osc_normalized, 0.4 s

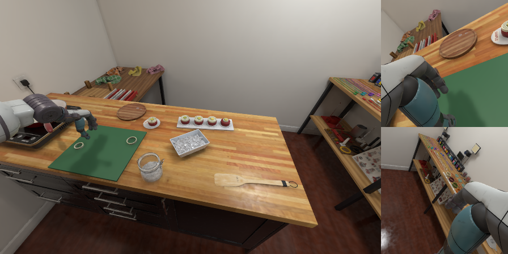R 422 -585 1307, 0 0 -100, 69 -72 0, 119, tips 21 -14 152, 30 130 154, 6 130 155. L 595 643 1001, 0 0 -100, -97 -26 0, 47, tips 22 -24 153, 30 -91 154, 6 -91 154. Base. Head 12 41. Camera 149 17 1525, 74 15 -66, 20 -98 0

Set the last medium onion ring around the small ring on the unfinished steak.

[0.000, 0.000, 0.000, 0.000, 0.000, 0.000, -1.00, 0.000, 0.000, 0.000, 0.000, 0.000, 0.000, 0.000, 0.000, 0.000, -0.199, 0.440, -0.109, 0.006, 0.000, 0.059, 0.21, 0.000, 0.000, 0.000, 0.000, 0.000, 0.000, 0.000, 0.000, 0.000, 0.000, 0.000, 0.000, 0.000, 0.000]
